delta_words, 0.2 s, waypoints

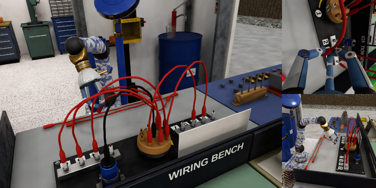R -178 405 726, 36 85 -39, -28 -30 -91, 9, tips 0 -17 145, 6 8 142, -7 7 143. Base. Camera 592, -2 45 89, 100 4 0

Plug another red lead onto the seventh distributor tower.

R right 42 up 9 near 20 tipnear 2 cw 4 tipright 9 open 9t501531479i480477477m513477485 B500500500
